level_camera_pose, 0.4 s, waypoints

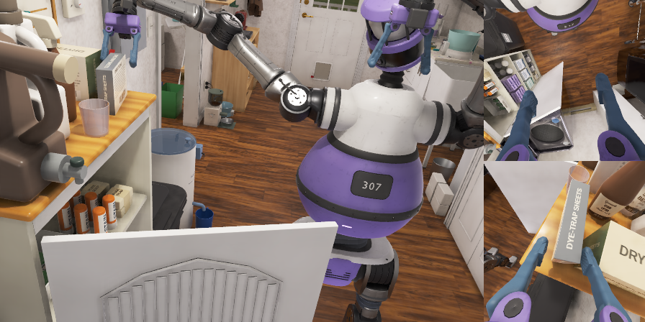R -293 297 1021, 3 73 -68, -100 -1 -6, 56. L 367 202 858, 0 100 0, 99 0 -15, 100. Camera 1680, 5 49 87, 100 -10 0
R427574505503573432400499494056 L592550465500600500599500485100

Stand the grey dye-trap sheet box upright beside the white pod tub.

R427578502504573432400499494056
